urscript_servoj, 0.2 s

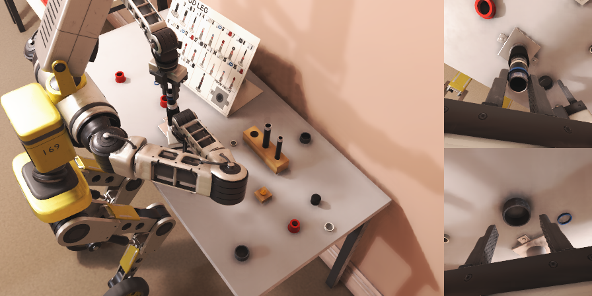R joints 93 57 -113 140 -110 60 -162, 297 -135 49, 11 26 -96, -92 38 0, 65. L joints 116 14 -104 111 -68 76 -68, 332 -1 176, 0 1 -100, 38 -93 -1, 31. Torso joints 270. Base. Camera -117 -929 1186, 35 51 -78, 82 -57 0
servoj([1.6209, 1.0032, -1.9658, 2.4376, -1.9159, 1.0543, -2.8238]) # right
rq_move(105) # right
servoj([2.0299, 0.2514, -1.8131, 1.9291, -1.1807, 1.3283, -1.1806]) # left
rq_move(184) # left
set_torso([0.270])
set_base([0.000, 0.000, 0.0000])

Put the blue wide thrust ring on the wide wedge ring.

servoj([1.9942, 0.2410, -1.8449, 1.9435, -1.2312, 1.2894, -1.1594]) # left
rq_move(255) # left
